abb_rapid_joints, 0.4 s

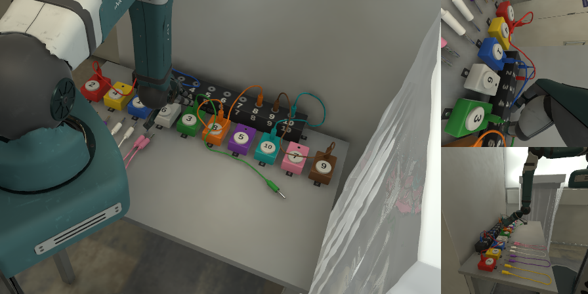R joints -37 80 98 -54 -59, 524 322 826, 70 -12 -71, 17 99 0, 12, tips 15 28 125, 15 66 125, 6 43 74. Torso joints 831. Base. Camera -12 -411 1653, 46 48 -75, 79 -60 9
MoveAbsJ [-36.9,79.8,98.4,-53.8,-59.0], vmax, fine, tool0;
g_MoveTo 12.0;
Set_thumb [15.1,27.9,124.8];
Set_index [15.1,66.5,125.4];
Set_middle [6.3,43.4,73.6];
Set_torso [831.3];
Set_base [0.0,0.0,0.0];

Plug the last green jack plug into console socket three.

MoveAbsJ [-36.3,66.8,118.6,-58.8,-52.4], vmax, fine, tool0;
g_MoveTo 11.8;
Set_thumb [15.0,27.9,125.0];
Set_index [15.3,66.3,125.7];
Set_middle [6.1,43.8,74.4];
